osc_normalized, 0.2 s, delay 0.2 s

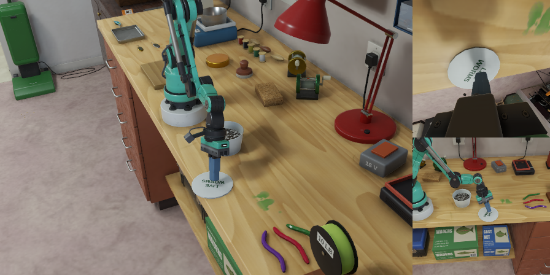R 141 -339 910, -2 -35 -94, 67 -70 24, 0. Camera 303 -1251 1632, -16 82 -55, 99 14 -7

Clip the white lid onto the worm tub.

[0.005, 0.012, -0.036, -0.080, -0.044, 0.067, 1.00]
